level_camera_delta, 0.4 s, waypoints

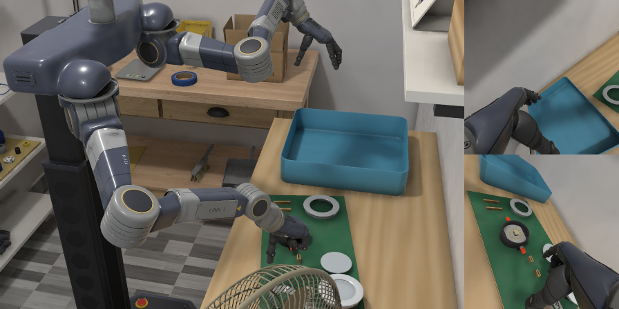R 117 941 1059, 0 100 -1, 87 0 49, 60, tips 15 -4 125, 15 97 126, 6 44 74, -10 41 66, -21 39 59. L 241 658 1580, 0 100 0, -97 0 23, 96, tips 15 12 123, 21 -106 124, 4 -106 125, -13 -107 122, -28 -104 102. Base. Camera 1839, -1 52 85, 100 2 0

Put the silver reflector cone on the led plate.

R484522405501448500499t500500500i500500500m500500499r500500499l499500499 L500500500 B500500500
